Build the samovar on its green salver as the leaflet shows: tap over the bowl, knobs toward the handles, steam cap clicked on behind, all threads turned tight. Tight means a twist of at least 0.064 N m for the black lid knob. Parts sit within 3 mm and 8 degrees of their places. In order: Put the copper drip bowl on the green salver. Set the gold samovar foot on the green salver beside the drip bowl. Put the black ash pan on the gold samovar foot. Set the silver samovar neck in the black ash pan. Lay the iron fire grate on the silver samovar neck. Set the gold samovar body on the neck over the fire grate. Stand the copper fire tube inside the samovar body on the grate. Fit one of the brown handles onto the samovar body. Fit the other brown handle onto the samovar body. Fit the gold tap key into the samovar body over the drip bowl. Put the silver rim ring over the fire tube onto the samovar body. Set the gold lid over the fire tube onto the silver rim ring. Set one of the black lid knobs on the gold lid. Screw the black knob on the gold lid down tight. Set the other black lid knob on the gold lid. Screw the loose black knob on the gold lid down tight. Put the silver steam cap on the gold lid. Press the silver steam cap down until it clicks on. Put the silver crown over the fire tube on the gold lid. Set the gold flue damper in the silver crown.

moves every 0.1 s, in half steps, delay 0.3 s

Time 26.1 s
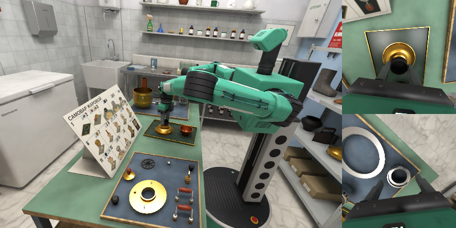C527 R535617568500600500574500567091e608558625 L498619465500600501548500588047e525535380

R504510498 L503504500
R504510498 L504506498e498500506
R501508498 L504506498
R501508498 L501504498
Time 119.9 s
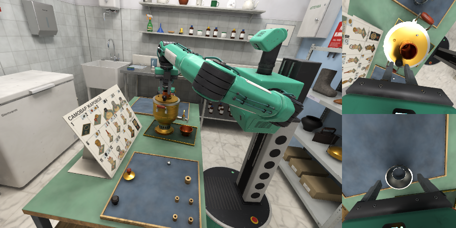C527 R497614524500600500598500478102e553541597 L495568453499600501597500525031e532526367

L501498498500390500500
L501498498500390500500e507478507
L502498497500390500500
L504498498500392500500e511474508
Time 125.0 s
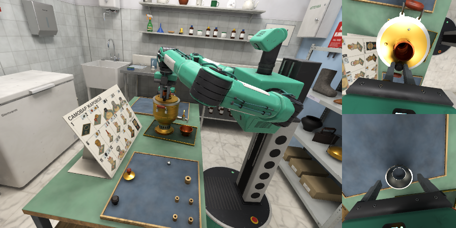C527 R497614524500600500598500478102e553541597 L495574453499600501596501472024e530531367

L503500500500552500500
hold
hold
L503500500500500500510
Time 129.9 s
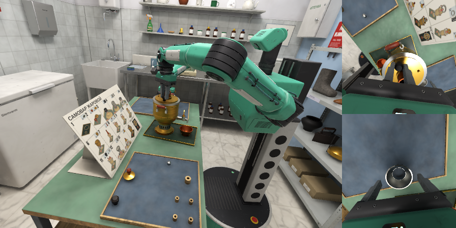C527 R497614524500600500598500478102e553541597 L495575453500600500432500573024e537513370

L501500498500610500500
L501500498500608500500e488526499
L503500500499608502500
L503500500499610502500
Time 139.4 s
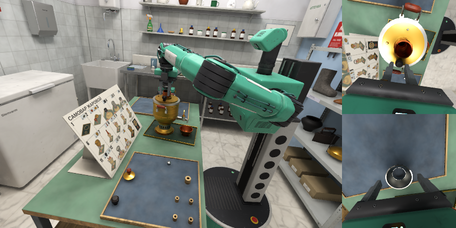C527 R497614524500600500598500478102e553541597 L495570453499600500598501481031e532525368

L501492498500390500500e510474507
L501496498503390500500e510476507
L501498498503390500500
L503498500502390501500e510476507
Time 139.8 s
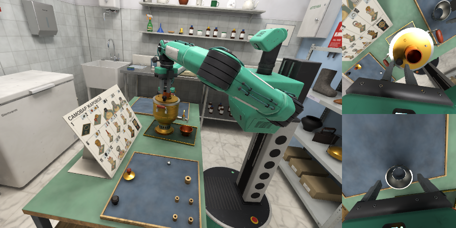C527 R497614524500600500598500478102e553541597 L495567453499600499576501565031e535519369

L503498500500390500500
L503500500502392501500e511474508
L501514498502420501500
L502530497502454501500
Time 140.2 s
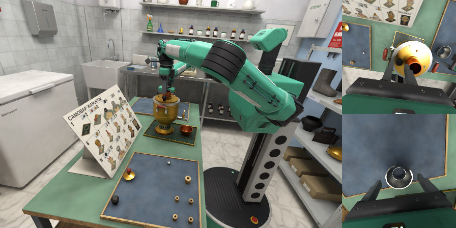C527 R497614524500600500598500478102e553541597 L495567453500600500505500600031e537513370

L502538497500480500500
L502532497
L503518500
hold
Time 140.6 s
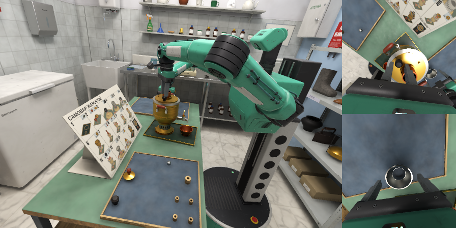C527 R497614524500600500598500478102e553541597 L495571453500600500456499590031e539510370

hold
L501498498500500500490
hold
hold
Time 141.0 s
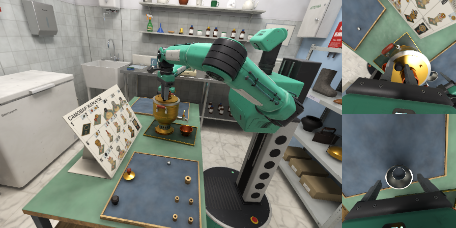C527 R497614524500600500598500478102e553541597 L495575453500600500456500590031e538512370

hold
L504500498502504501500
L504500498500534500496e496508499
L501502498500574500500
L501504498500598500500e486528495
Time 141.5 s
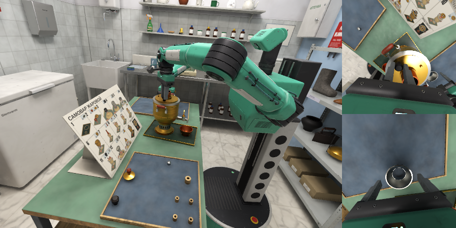C527 R497614524500600500598500478102e553541597 L495575453500600500456500590024e538512370

L501504498500602500500
L503506500499604502500
L503506500500602500500e487530498
L501506498500588500500
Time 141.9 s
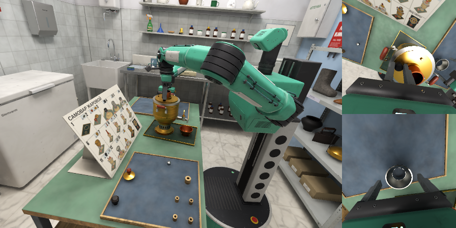C527 R497614524500600500598500478102e553541597 L495575453500600501499499600024e536515369

L501506498500570500500
L501506498500552500500
L501506498500540500500
L502506497500528500500
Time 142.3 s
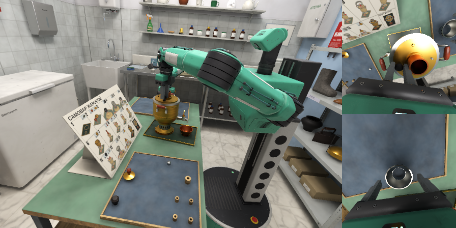C527 R497614524500600500598500478102e553541597 L495575453499600501564500577024e534520368

L502504497500520500500
L502504497500512500500
L501504498500506500500
hold
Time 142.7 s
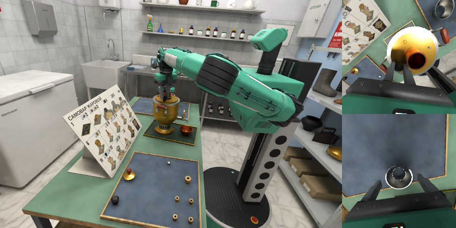C527 R497614524500600500598500478102e553541597 L495575453499600501584500554024e533523367

hold
L501498498
hold
hold
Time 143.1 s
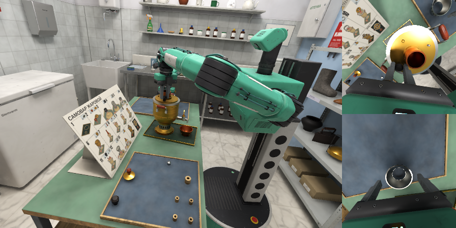C527 R497614524500600500598500478102e553541597 L495575453500600501587500549024e533523367

hold
L504498498500500500510
L504498498500500500507
hold
L501498498
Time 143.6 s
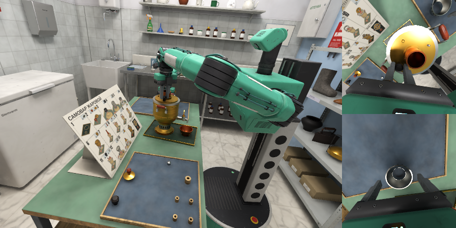C527 R497614524500600500598500478102e553541597 L495575453500600501587500549024e533523367

L501494498
L501480496
L499462487
L492454460502498501500
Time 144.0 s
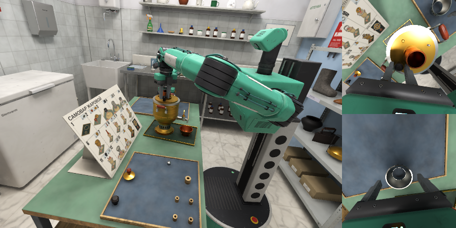C527 R497614524500600500598500478102e553541597 L495575453500600501587500549031e533523367

L483462431502496501500
L475494405500496500500e524510443
L470524395500496500500e524522436
L469540389500496500500e525532434
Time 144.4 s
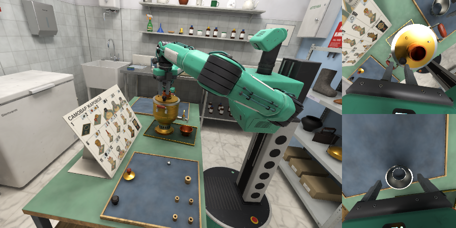C527 R497614524500600500598500478102e553541597 L494567448499600502587500550031e535521365

L467544388498496499500e526536437
L470546387498496499500e524540443
L470544387499496502500e527536445
L469542386499494502500e528534451
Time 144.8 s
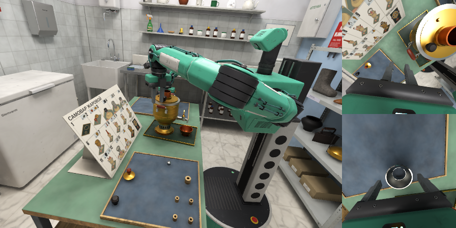C527 R497614524500600500598500478102e553541597 L487571429499600502585500552031e540525351

L467542388500494500500e525532459
L467542388500496500500e521532464
L467544388499496502500e521530468
L467542388499496502500e516528474
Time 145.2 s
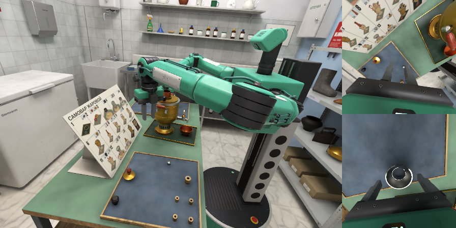C527 R497614524500600500598500478102e553541597 L479582402499600501583500555031e546533339

L469542389500496500500e512528479
L469542389498494499500e508526486
L469542389e504526491
L470540395499496502500e499526494
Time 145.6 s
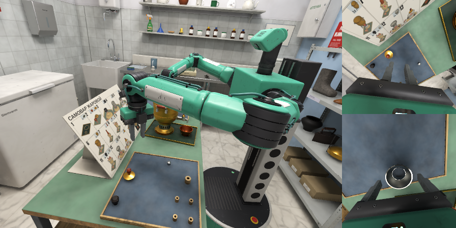C527 R497614524500600500598500478102e553541597 L471592378499600502582500558031e552539331

L472540401499496502500e500524497
L476548414499496502500e490526503
L479556430
L486566451499498502500
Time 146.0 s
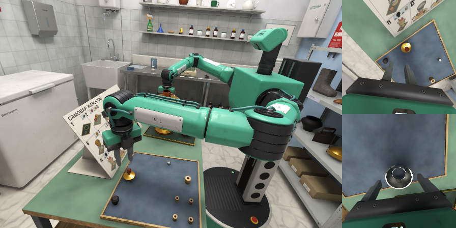C527 R497614524500600500598500478102e553541597 L464601355500600501580499560031e554544328

L492568470
L498552486
L500532497
L502512501
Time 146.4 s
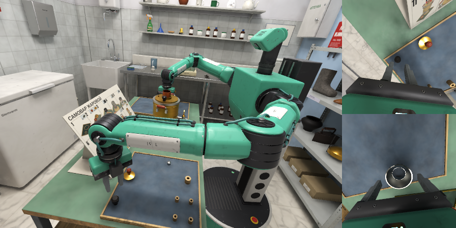C527 R497614524500600500598500478102e553541597 L460612342499600501579500562031e553550328

hold
hold
hold
hold
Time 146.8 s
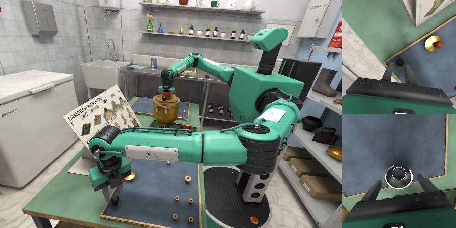C527 R497614524500600500598500478102e553541597 L459621340499600501579500562031e552554328

L502498504
hold
L502496504
hold
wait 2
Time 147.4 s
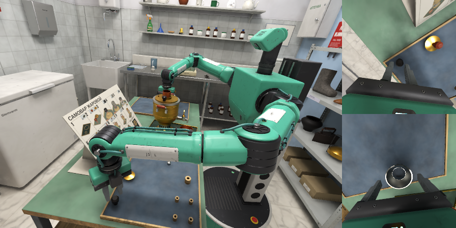C527 R497614524500600500598500478102e553541597 L459621341499600501579500562031e552554328

L502498501500500500511
hold
hold
hold
L502500501
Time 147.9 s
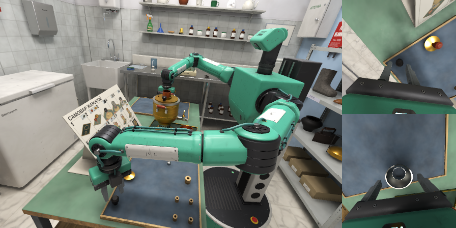C527 R497614524500600500598500478102e553541597 L459620341499600501579500562042e552554328

L504512501498500499500
L506526502
L504530501498500499500e489510509
L502526501e487506511
L502512501
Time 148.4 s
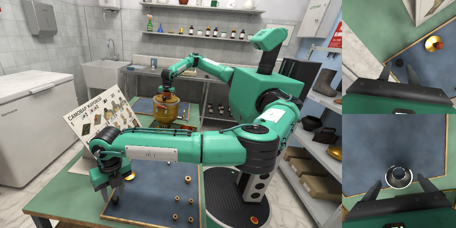C527 R497614524500600500598500478102e553541597 L459622341500600500579500562042e552555328

hold
hold
hold
L502498501500500500479
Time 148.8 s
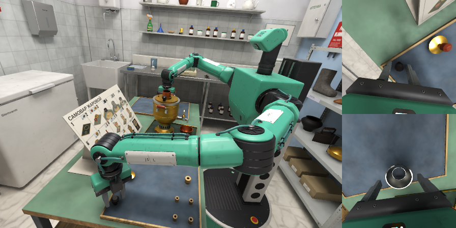C527 R497614524500600500598500478102e553541597 L459627341500600500579500562042e551556329

hold
hold
hold
L503492502
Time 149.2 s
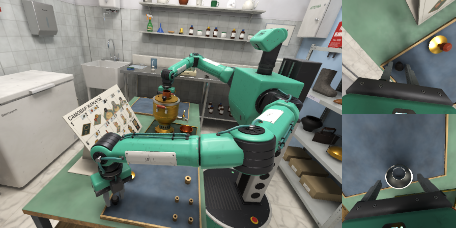C527 R497614524500600500598500478102e553541597 L459627341500600500579500562036e551556329

L503476502500498500496
L501452506
L504424518500492500500
L511406533500486500500
L517404552500476500500e503460502
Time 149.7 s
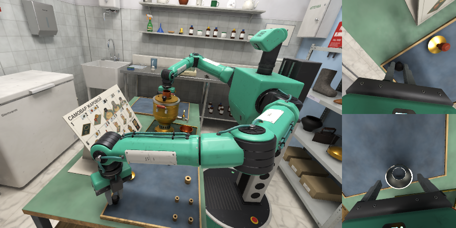C527 R497614524500600500598500478102e553541597 L459626341500600500578500562024e551555328

L521416570500470500500e501460506
L526432588500462500500e496466509
L529442597500456500500e493470513
L532446607500452500500e491470516
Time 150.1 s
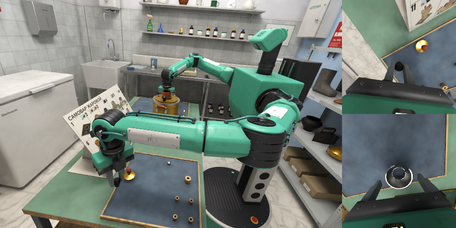C527 R497614524500600500598500478102e553541597 L461608347500600500571500570024e553548328

L535446612500448500500e485470521
L536446615500446500500e480468528
L535446616501448498500e478466534
L535448616503448500500e475464539
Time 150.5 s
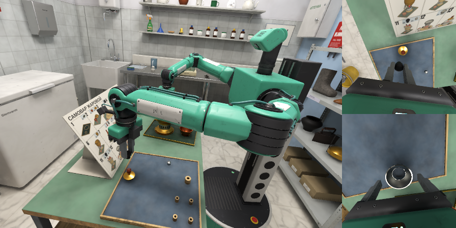C527 R497614524500600500598500478102e553541597 L467595367500600499547501588024e553541329

L535446616502446501500e474462543
L536446615500446500500e472462549
L536448615500446500500e470460555
L536446615500446500500e471458561
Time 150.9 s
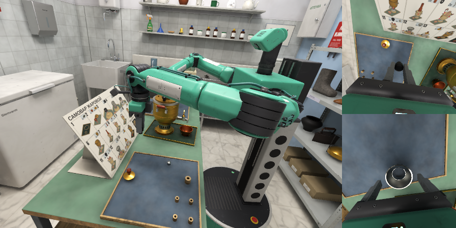C527 R497614524500600500598500478102e553541597 L474584391500600500510500599024e549533335

L536446615502448501500e473456565
L536446615502448501500e476454571
L534446613500446500500e477454577
L535446612500446500500e480452582
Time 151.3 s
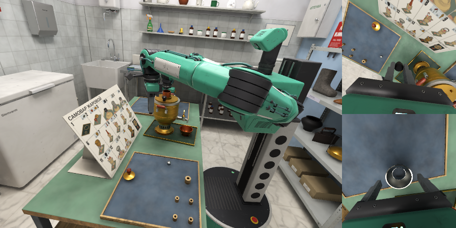C527 R497614524500600500598500478102e553541597 L482573415500600499471501596024e544524346

L535448612502448501500e486452584
L534448611502448501500e491454587
L533452605500450500500e493458589
L532462599500454500500e495464585
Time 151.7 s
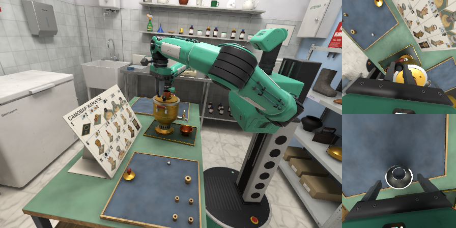C527 R497614524500600500598500478102e553541597 L489564437500600499441501581024e540514362

L531478591502456501500e497472579
L526512580502462501500e494490567
L520544564502468501500e487506552
L514570539500480500500e482520529
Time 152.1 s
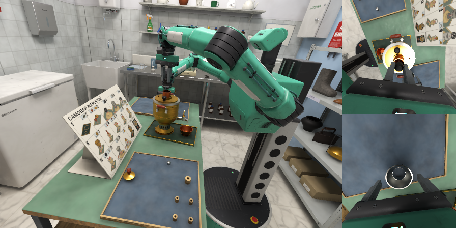C527 R497614524500600500598500478102e553541597 L497553463500600499414501550024e539504380

L508574516e480526510
L503560502502498501500e484524501
L504538498e488518499
L504516498e493510500
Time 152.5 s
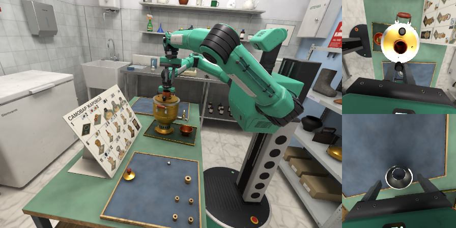C527 R497614524500600500598500478102e553541597 L501560477500600499404501529024e538503391

L502502497500500500500e496506502
Le498504503
hold
hold
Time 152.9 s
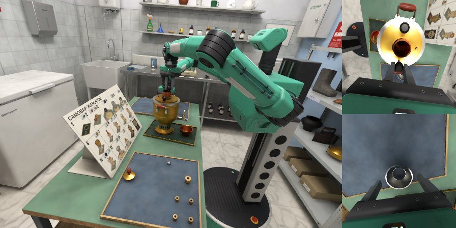C527 R497614524500600500598500478102e553541597 L501570477500600500404500528024e536506391

hold
L502498497
L504500495
hold
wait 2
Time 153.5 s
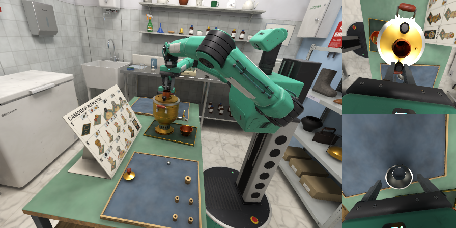C527 R497614524500600500598500478102e553541597 L501570477500600499404500528024e536506391

L502500497
L502504497
L502506497
L502508497
L502508497
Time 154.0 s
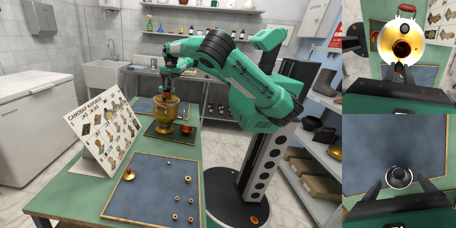C527 R497614524500600500598500478102e553541597 L501570477500600499404500528024e536506390

L502508497
L501508498
L503508500
L502508497
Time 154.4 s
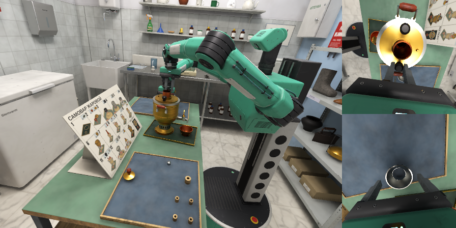C527 R497614524500600500598500478102e553541597 L501572477500600499404500528024e535507390

L502508497
hold
hold
L501500498500546500500
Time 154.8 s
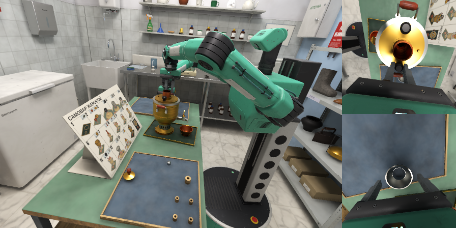C527 R497614524500600500598500478102e553541597 L501574477500600499404500528024e535508390

L500500500500592500500e484530496
L500500500500612500500
L500500500502616501500e482536494
L500500500502616501500
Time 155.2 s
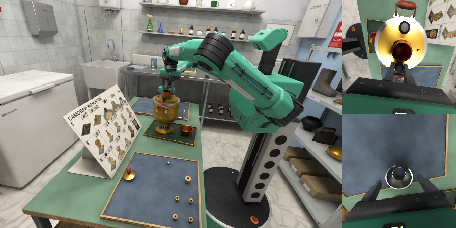C527 R497614524500600500598500478102e553541597 L501574477500600499408500539024e534510390

L500500500500614500500e484536496
L503502500500614500500
L503502500500616500500e485534497
L503500500500616500500
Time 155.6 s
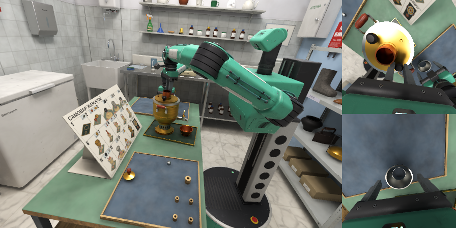C527 R497614524500600500598500478102e553541597 L501574477499600500467500594024e531516388

L503500500500614500500e488530499
L503502500500614500500
L503502500500614500500e490530497
L504502498500614500500
